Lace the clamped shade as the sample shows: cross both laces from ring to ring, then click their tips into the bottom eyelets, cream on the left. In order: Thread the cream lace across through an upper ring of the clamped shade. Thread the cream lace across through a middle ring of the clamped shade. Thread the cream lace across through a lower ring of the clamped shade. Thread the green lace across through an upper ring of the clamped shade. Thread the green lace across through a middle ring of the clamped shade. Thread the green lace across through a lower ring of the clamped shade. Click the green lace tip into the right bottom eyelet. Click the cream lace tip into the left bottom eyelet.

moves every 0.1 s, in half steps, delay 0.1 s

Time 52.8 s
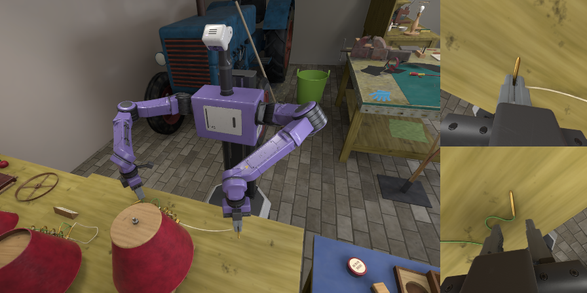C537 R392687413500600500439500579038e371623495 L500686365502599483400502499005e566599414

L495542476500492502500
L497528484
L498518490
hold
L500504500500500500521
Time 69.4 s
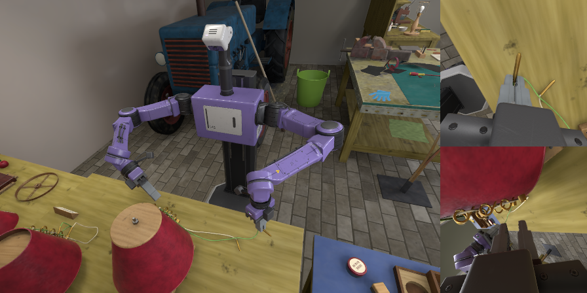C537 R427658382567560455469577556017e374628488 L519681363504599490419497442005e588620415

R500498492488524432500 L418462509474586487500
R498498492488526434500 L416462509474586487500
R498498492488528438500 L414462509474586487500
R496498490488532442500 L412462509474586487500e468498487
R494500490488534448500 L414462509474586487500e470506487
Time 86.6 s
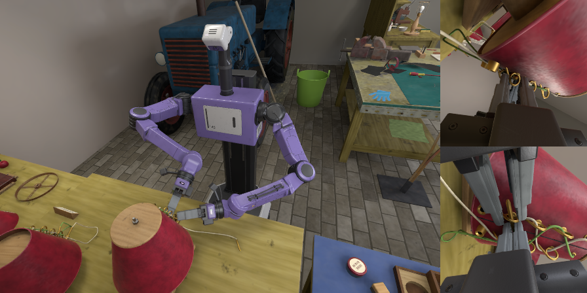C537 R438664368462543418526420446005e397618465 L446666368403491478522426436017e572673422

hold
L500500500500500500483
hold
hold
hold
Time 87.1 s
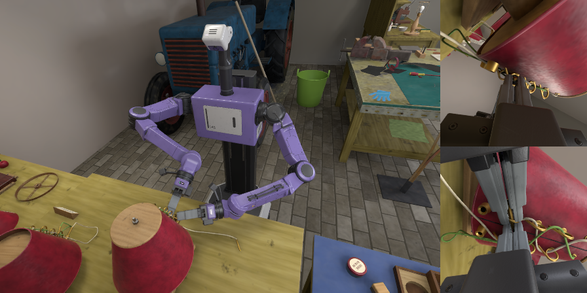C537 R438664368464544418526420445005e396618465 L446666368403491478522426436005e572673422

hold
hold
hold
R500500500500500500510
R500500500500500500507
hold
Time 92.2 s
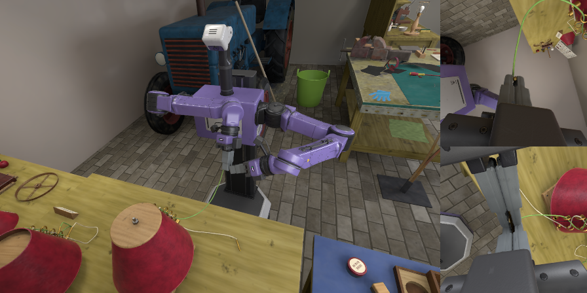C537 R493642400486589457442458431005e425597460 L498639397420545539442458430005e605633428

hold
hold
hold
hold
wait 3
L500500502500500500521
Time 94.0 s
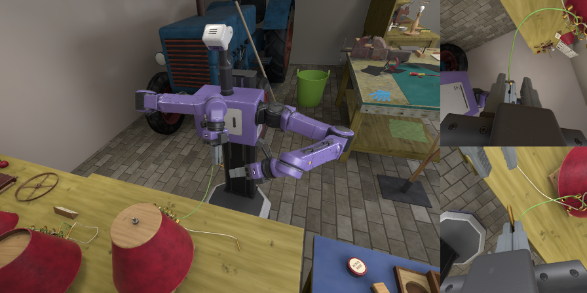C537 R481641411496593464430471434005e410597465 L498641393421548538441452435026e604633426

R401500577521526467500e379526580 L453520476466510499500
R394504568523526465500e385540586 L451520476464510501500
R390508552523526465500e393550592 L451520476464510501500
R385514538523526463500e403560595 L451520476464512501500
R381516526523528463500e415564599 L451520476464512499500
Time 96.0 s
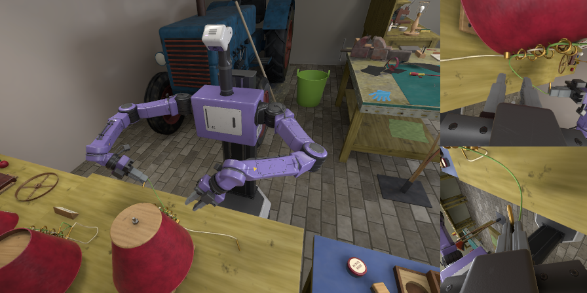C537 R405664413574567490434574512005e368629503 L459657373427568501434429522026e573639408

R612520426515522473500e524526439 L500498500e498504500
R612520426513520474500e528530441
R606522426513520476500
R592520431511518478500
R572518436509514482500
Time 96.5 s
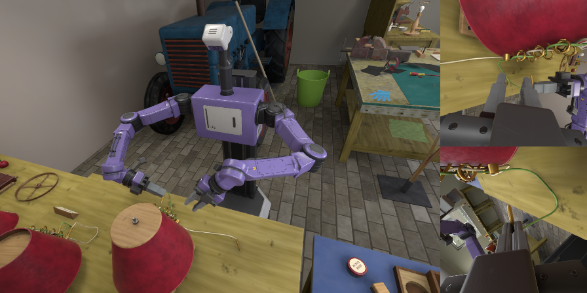C537 R430669396585551484456584531005e374636489 L459657372427568499434429524026e573639408

R548516446506510488500
R525510457
R509508472
R502504486500502498500
hold
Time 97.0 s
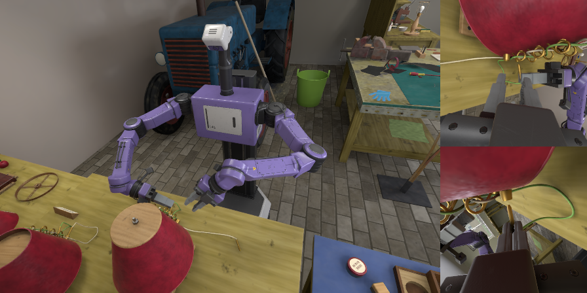C537 R438672385587545481463586537005e380639479 L459657372427568499434429524026e573639408

hold
hold
R502498500
hold
R502496500
hold
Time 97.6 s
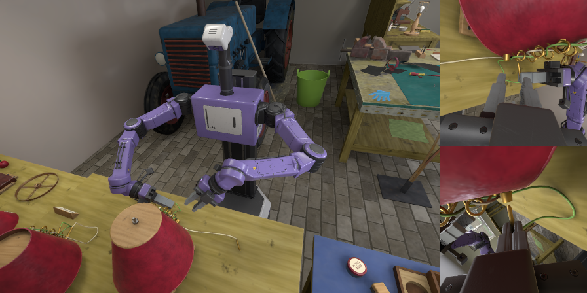C537 R438672385587545481464586537005e381639479 L459657372427568499434429524026e573639408

hold
hold
R500502494
R498504490
R497506484
R497506484
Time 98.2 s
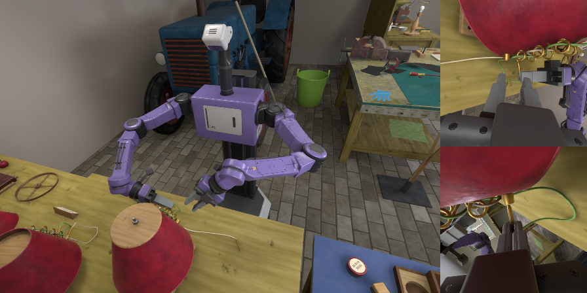C537 R438672384587545481464586537005e381639478 L459657372427568499434429524026e573639408

R497506482
R497506482
R495508478
R495508474
R495510472
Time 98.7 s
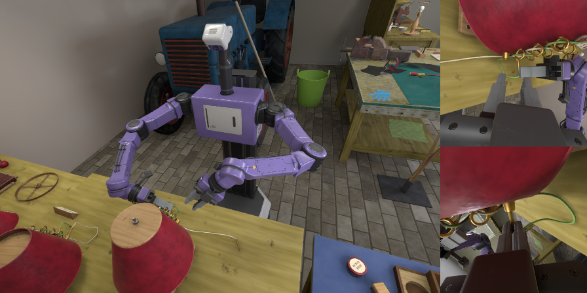C537 R437673382588544482464586537005e384640475 L459656373427568499434429525026e573639408

R495510470
hold
L500506492502500500500
R497510476498506502500
hold
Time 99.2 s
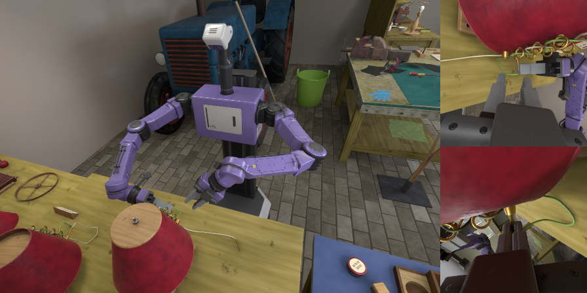C537 R437673381588545483464586537005e387640472 L459656374427568499434429525026e573639408

hold
R497506482 L515518483502496490512
R500504488 L533534477501490480500
R500502494 L557552468501484466500
R502500500 L573562466499480458500e516480503
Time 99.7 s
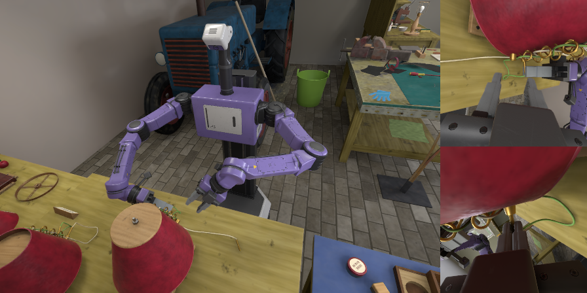C537 R437674381588545482463586537005e386640473 L462659372432573497428434522038e573638408

R502500502 L587566463498476452500e510482502
L593570465498476448500
L595570467498474444500
L597570467498474444500
L593566469498474446500e490484496
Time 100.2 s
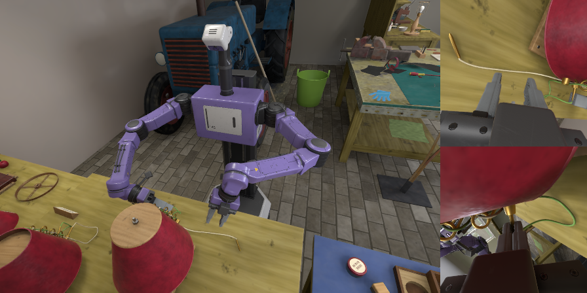C537 R437674381587545480464586537005e384639475 L479672365460591487408461509038e576634409

R500498502 L591560471498476450500e486492494
L577550475499480456500e484496495
L561538482499484464500e484496495
R502498502 L538522491499490478500
hold
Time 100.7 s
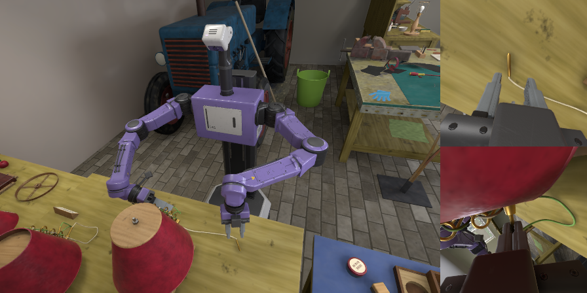C537 R437674381587545480464586537005e384639475 L497685359497598483400496493038e573632408

hold
hold
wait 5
R500500500 L498510500500492500484
R500500498500498500517 L496522500500484500500
L496534498500478500500
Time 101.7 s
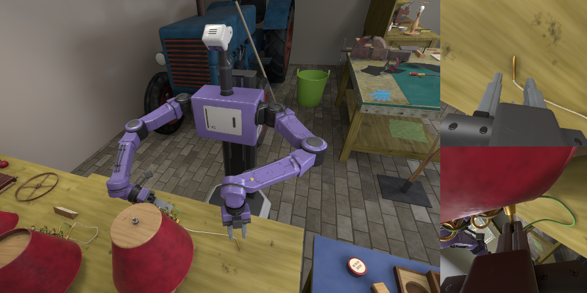C537 R437674381587545480464586537005e384639475 L499686358502598483400500490036e572631408

L496540498500478500500
L498538498500484500500
L500532500
L500522500
L500516500
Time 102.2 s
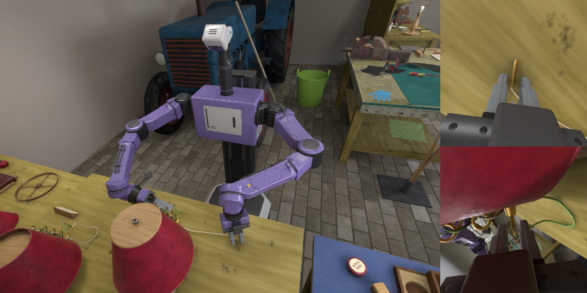C537 R437674381587545481464586537022e384639475 L499695358504599483403500477022e570633407

hold
R498500500 L500504500500500500478
R492498500
R486494502
R478488505498502502500
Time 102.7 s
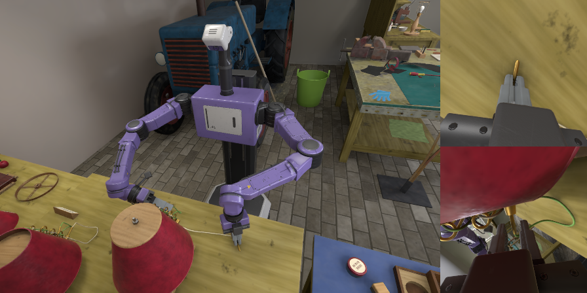C537 R437674381587545481464586537022e384639475 L499696358504599483403500477005e570634407

R474482507498502504500e486496514
R472476507494504510500
R472472505491506516500
R476468505485510525500
R480466505481512529500 L500502500
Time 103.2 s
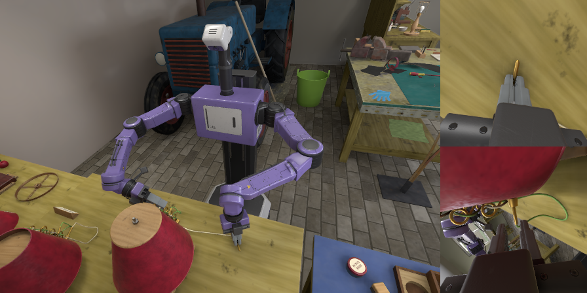C537 R431669382583550476459584534022e381637478 L499696358504598483403500477004e570634407

R482462507479512533500 L496492504502502504500
R482462507479512535500 L490476510504504510500e512504504
R480462507479512535500 L477452523509510522500
R482462507481512533500 L465434535513514536500
R484466505483512527500 L444426548520520549500
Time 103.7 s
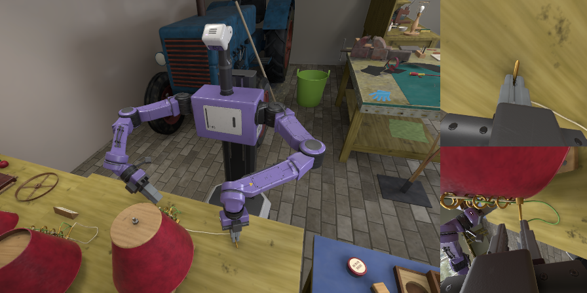C537 R427661384566564460442577526022e375627487 L496691360496599486402493480004e572634407

R488474504487508520500 L426428557526526559500
R492484502492506512500 L406440559528530567500e514528506
R496494500496502506500 L396454558530530569500e502544504
L388464556530530569500e486556500
L384468554528530569500e472558499
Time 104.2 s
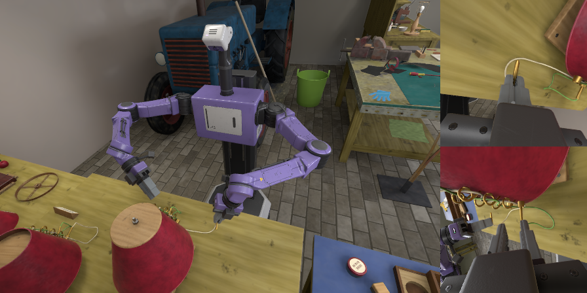C537 R425657384556568452434571524022e373622492 L479678372452587509412453493004e577637409

L384470554528528569500e458564497
L390472548526526565500e448568500
L407480533522522555500
L425488517517516543500
L448496500511510528500
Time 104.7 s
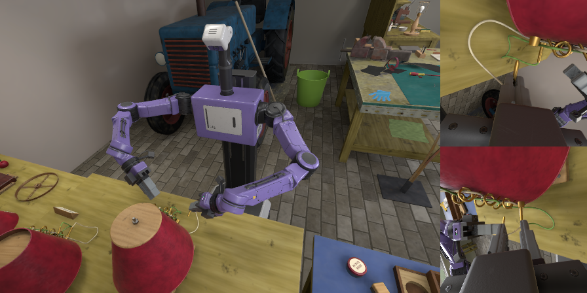C537 R425657384556568452434571524022e373622492 L457672382425556534439421496004e568650409

L468502491
L486504490
L494502494
hold
L500500500
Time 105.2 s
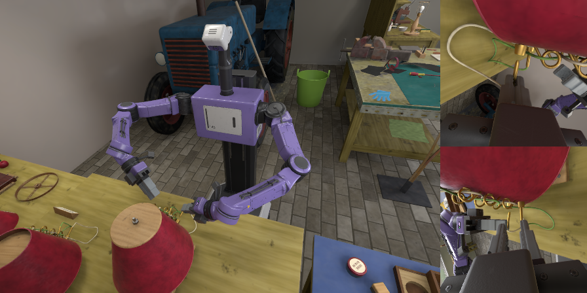C537 R425657384556568452434571524022e373622492 L450672381420545540449414495004e561653409

hold
hold
hold
R500502502 L500500498
R498502502
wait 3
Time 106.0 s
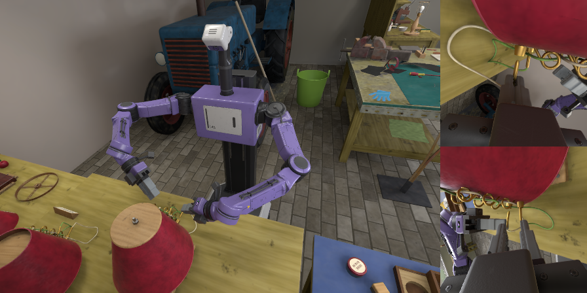C537 R424657384556568452434571524022e373622492 L450672380420545540449414495004e560653408

L500502496
L496502492
L494504486
L491506484
L491506482
L491506484
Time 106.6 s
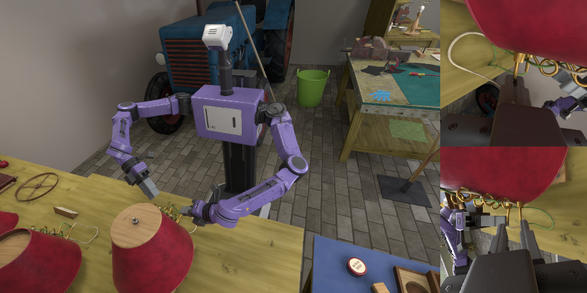C537 R424657384556568452434571524022e373622492 L449673378421545540449414495004e558653408

L491508482
L489508480
L489510478500498500500
L489510476
hold
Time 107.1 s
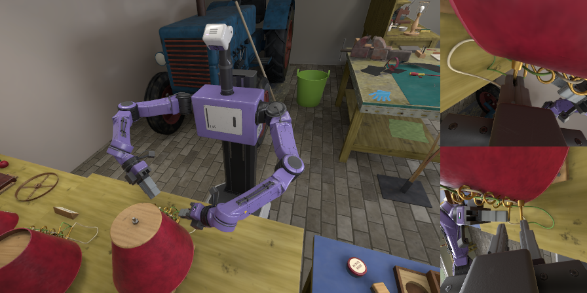C537 R425657385556568452434571524022e373622492 L448674376421545542449414495004e554652408

hold
hold
hold
L494506486
L496504492e510508502
L500502498
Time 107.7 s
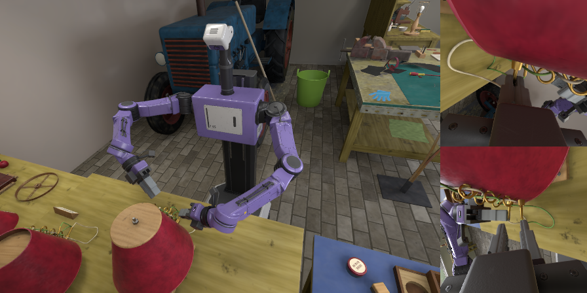C537 R425656385556568452434571523022e373622492 L448674376421545543449414495004e553652408

L502500502
L502500502
L502500502
hold
hold
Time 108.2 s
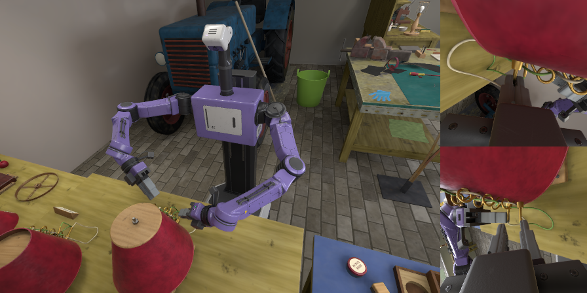C537 R424657384556568452434571524022e373622492 L447674376420545541449414495004e555653408

hold
L500500500500500500518
hold
hold
hold
L502500498
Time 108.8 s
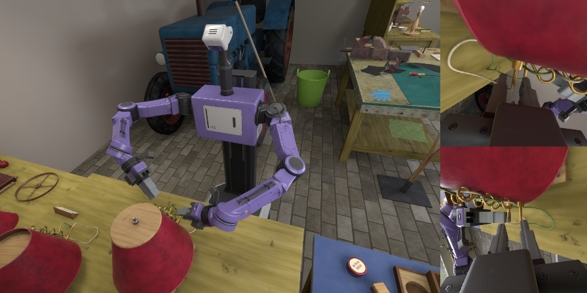C537 R424657384556568452434571524022e373622492 L448674376420545540449414495022e555653408

R498496502 L506498496
R494492506 L512494494
R490488508 L520488491
R486484512 L526482491
R486482512 L536472489
R484480515 L544462491
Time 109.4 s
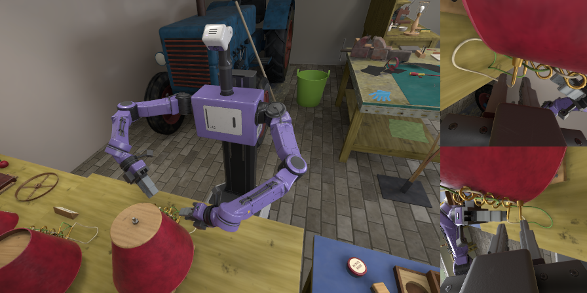C537 R423655386556568452434571524022e372622493 L450672375420545540449414495022e557652408

R484480515 L554450490e538486501
R484480515 L560442492
R488484510 L564438494
R490488508 L560440496
L552448496
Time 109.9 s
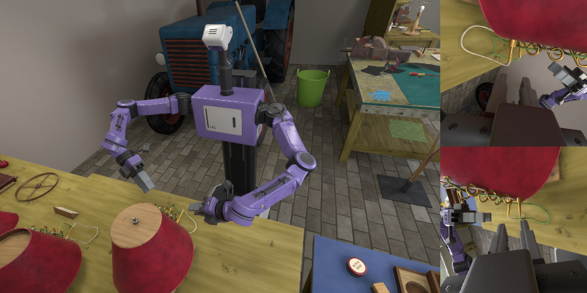C537 R420651388556568452434571524022e371621497 L462662373420545540449414495022e566649408

R498496502 L540460497
L524476499
hold
L502498500
hold
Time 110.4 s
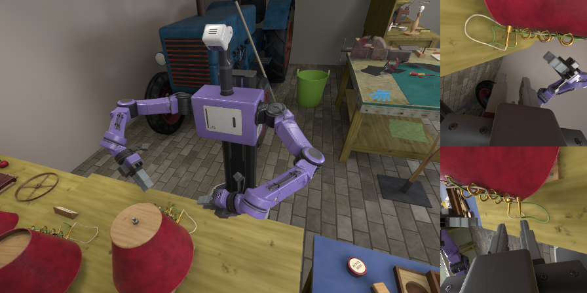C537 R419650389556568452434571524022e371620497 L470654372420545540449414495022e572645409

hold
hold
hold
hold
hold
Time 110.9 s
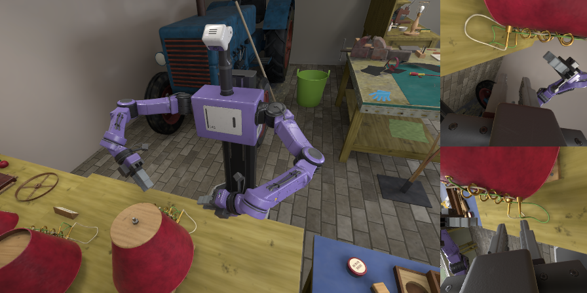C537 R419650389556568452434571524022e371620497 L470654372420545540449414495022e572645409

hold
hold
hold
hold
hold
